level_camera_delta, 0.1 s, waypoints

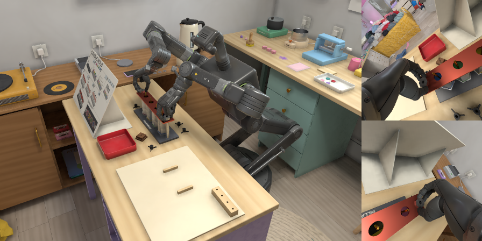R -191 749 1353, -1 100 0, -92 0 40, 18, tips 8 30 123, 24 63 124, 5 63 125, -10 43 56, -22 42 51. L -59 748 1114, 0 100 -1, 86 0 52, 21, tips 15 -29 124, 24 -65 125, 6 -65 125, -10 -43 56, -22 -41 51. Base. Camera 878, 0 57 82, 100 0 0

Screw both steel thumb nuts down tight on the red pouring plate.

R500500500501506499485t514525491i498489496m500487494r500500500l501499501 L500500500501506501486t502476492i498511497m500510496r501501500l501501501 B500500500
